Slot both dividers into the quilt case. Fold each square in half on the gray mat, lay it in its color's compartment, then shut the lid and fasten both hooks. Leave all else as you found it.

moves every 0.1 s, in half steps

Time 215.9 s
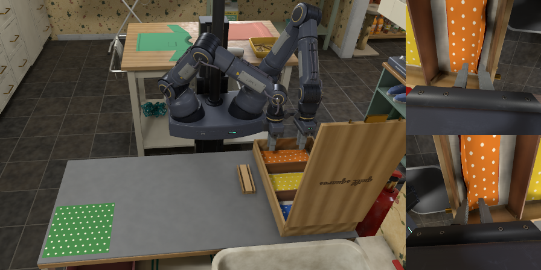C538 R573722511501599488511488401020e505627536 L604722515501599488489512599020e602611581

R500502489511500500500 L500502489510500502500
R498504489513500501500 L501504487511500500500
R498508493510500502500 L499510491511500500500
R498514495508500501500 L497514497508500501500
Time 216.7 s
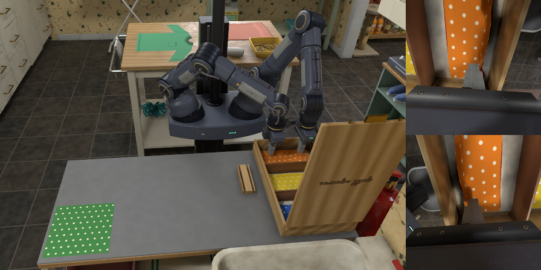C538 R574727509500600500511500401000e506633529 L604727513500600499489501599000e604614571

R496510516 L498510516
R496510516 L498510516
R496510516 L496510516
R496510516 L496510516
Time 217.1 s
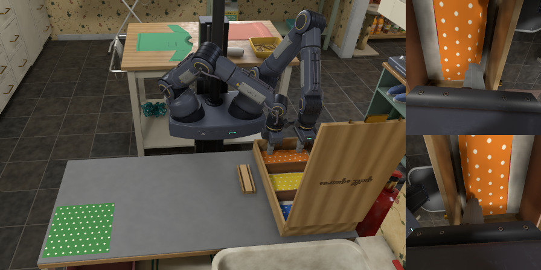C538 R573730513500600500511500401000e506633530 L604730516500600500489500599000e604615571

R496508516 L497508514
R498506512 L498506512
hold
R499500504
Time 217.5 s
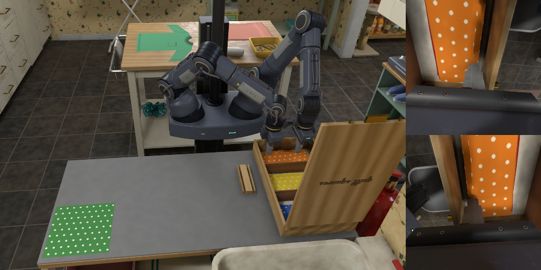C538 R573731514500600500511499401000e507633531 L604731518500600500489500599000e604614571

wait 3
R497500501
R497502501 L497502501
R497504501
R497504501 L499504504
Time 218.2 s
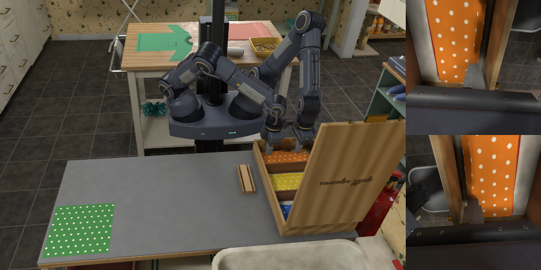C538 R573732514500600500511500401000e507633530 L604731518500600500489500599000e604615571

R497504503
R497506503 L499504502
hold
R497504501502500501500
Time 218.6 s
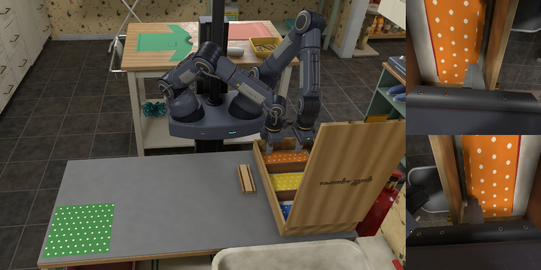C538 R573732514501600499511499401000e507633530 L604732518500600499489501599000e604615570

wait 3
L497502501
hold
hold
R497502503
hold
hold
R497504501
hold
hold
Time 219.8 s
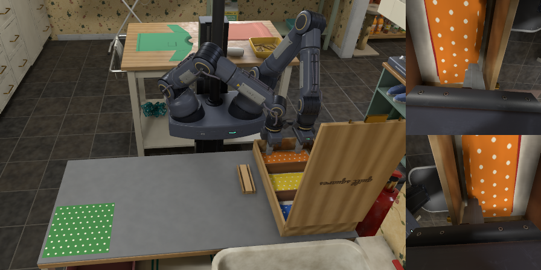C538 R573732514500600500511500401000e507633530 L604732518500600500489500599000e604615570

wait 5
R497498503 L499498504
R497490501 L499490502
R499478502 L497478501
R499466502 L497466501
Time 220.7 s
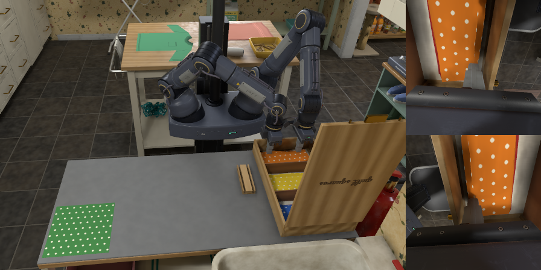C538 R573729514500600500511500401000e507633531 L604729518500600500489500599000e604614572

R498460499 L497460501
R499458497500500500510 L498458499501500498510
R499458497500500500508 L499458497501500498508
R499458497500500500510 L500460496500500500510
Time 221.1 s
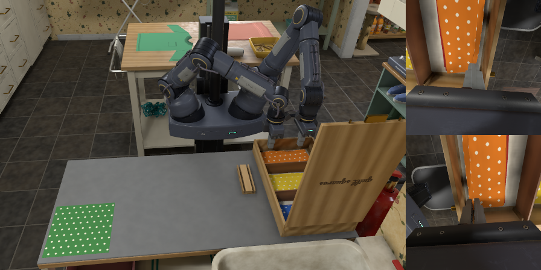C538 R573720514500600500511500401010e504630532 L604720517500600500489500599000e603612578

R499460497 L497462497
R499464497 L497464497500500500505
R499472497500500500505 L499472497
R498480499 L500482500
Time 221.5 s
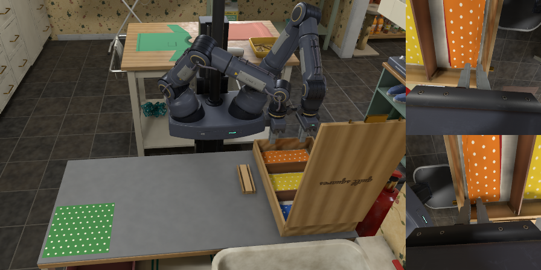C538 R573714513500600500511500401011e503628533 L604714516500600500489500599011e602611581

L499490502
L497496501
hold
hold
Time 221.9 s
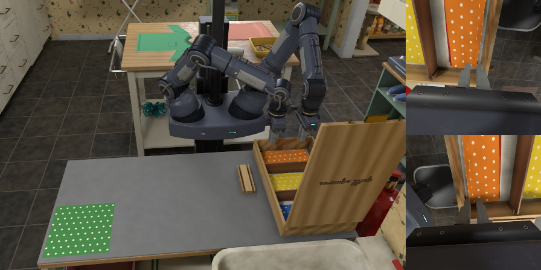C538 R573713513500600500511500401011e502628533 L604713516500600500489500599011e602611582

R491490495498500499505 L491490495500500500504
R482482487498500499511 L482482487500500500511
R463474473500500500500 L464474476
R449474466500500500509 L449474466500500500515
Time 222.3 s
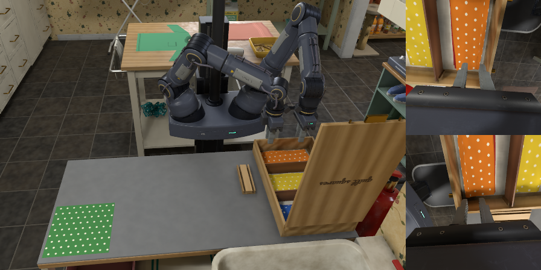C538 R568709509500600500511500401027e499626533 L599709512500600500489500599027e601611580

R435482458 L435482458
R425492454500500500504 L425492454500500500504
R424498454 L423498456
R423498456500500500504 L421498455500500500503
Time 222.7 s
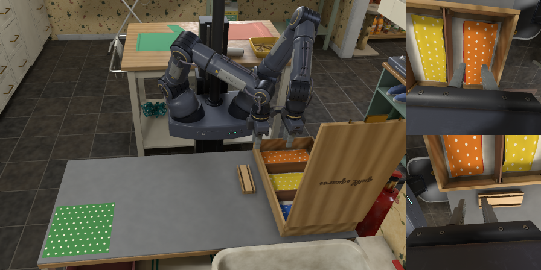C538 R553708499500600500511500401035e488623531 L584708502500600500489500599034e599612571

R423498456 L423498456
R422500457500500500503 L424500458498500499504
R421500455 L423500456
R421500455500500500504 L423498456499500502504
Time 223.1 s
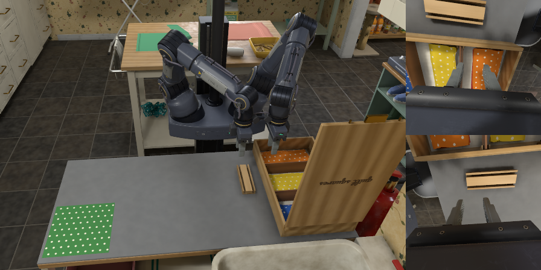C538 R539708490501600500511500401038e477622531 L570708494501600500489500599038e594615560

R424498454 L424498454499500502500
R427498457499500502503 L425500456500500500503
R428498460 L428500460
R436500465 L436500465
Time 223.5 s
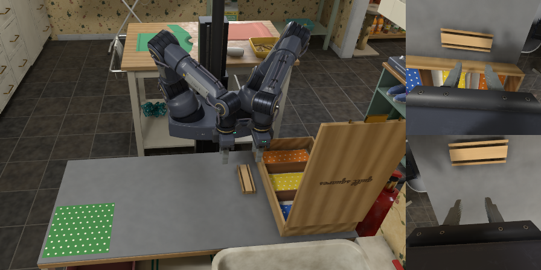C538 R523708480500600500511500401045e469622530 L554708484500600501489499599045e586619548

R452498473 L452498473
R470498482 L470498484
R486498492 L486498492
hold
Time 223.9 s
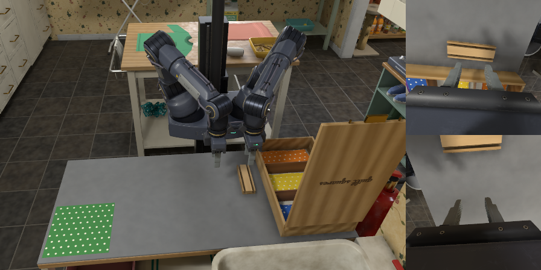C538 R516708476500600500511500401045e465623530 L547708479500600501489499599045e582621544

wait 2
R499500502
hold
R501500503 L502498501
hold
L501498503
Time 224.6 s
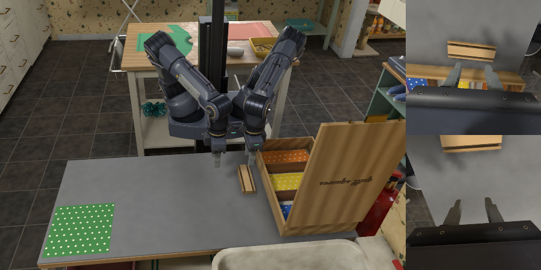C538 R516708476500600500511500401045e465623530 L547708479500600500489500599045e582621544

hold
hold
hold
B500496500
B500489500
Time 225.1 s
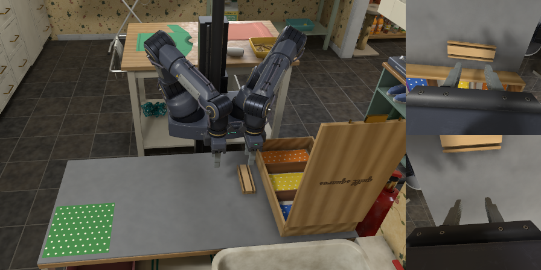C538 R515708476500600500511500401045e465623530 L546708479500600500489500599045e581621544

B500480500
B500471500
B500464500
L497500501 B500456500
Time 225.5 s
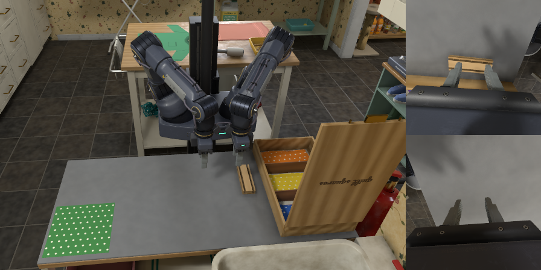C538 R502708474500600500511500401045e454623528 L533708478500600500489500599045e570621543

B500450500
B500444500
B500438500
B500434500
